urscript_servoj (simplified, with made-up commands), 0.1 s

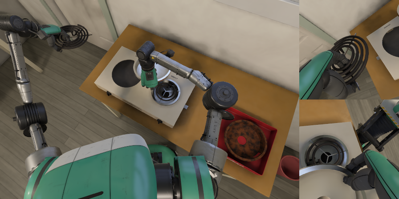R joints 97 28 -86 85 -77 104 52, 496 -97 159, 34 3 -94, -93 -10 -34, 0, tips 15 40 125, 23 54 125, 5 53 125, -10 43 55, -22 42 51. L joints 84 35 -29 66 58 -100 -14, 626 314 313, -10 7 -99, -89 44 12, 28, tips 14 -26 123, 24 -74 124, 6 -64 124, -10 -43 56, -22 -42 51. Torso joints 242. Base. Camera 129 -112 888, 35 4 -94, -3 -100 -6
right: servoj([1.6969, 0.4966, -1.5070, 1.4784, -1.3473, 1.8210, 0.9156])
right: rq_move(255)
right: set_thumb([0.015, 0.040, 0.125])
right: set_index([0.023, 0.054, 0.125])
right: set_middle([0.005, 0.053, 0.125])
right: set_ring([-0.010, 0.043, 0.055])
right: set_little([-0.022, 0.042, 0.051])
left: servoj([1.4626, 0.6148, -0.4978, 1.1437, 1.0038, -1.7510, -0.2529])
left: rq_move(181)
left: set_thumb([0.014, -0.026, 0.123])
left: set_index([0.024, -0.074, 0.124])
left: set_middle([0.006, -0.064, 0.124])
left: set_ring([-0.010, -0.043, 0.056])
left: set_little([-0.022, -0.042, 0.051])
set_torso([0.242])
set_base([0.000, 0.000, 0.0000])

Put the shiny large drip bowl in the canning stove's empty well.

right: servoj([1.7209, 0.3128, -1.5496, 1.3256, -1.3387, 1.7931, 0.8688])
right: rq_move(254)
right: set_thumb([0.014, 0.058, 0.118])
right: set_index([0.022, 0.046, 0.122])
right: set_middle([0.005, 0.043, 0.119])
right: set_ring([-0.011, 0.043, 0.055])
right: set_little([-0.022, 0.042, 0.050])
left: servoj([1.4587, 0.6176, -0.4936, 1.1509, 1.0064, -1.7482, -0.2506])
left: rq_move(220)
left: set_thumb([0.018, -0.050, 0.116])
left: set_index([0.022, -0.055, 0.120])
left: set_middle([0.005, -0.058, 0.122])
set_base([0.000, 0.000, 0.0003])
